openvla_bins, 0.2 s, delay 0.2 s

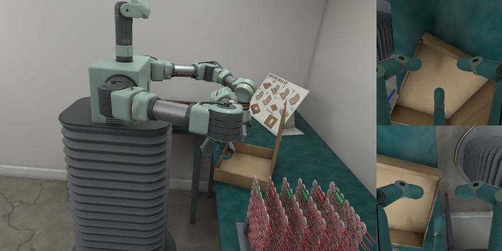R 115 121 1108, -5 91 41, -81 -27 52, 52, tips 0 -34 134, 29 16 134, -29 17 134. L 237 58 1313, -6 91 41, 78 -21 59, 58, tips 0 37 139, 32 -19 138, -32 -19 139. Base. Camera 661, 7 -91 -41

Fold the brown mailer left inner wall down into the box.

129 133 135 128 115 122 89 128 128 128 128 128 128 128 128 128 119 128 128 124 154 139 104 128 128 128 128 128 128 128 128 128 128 128 128
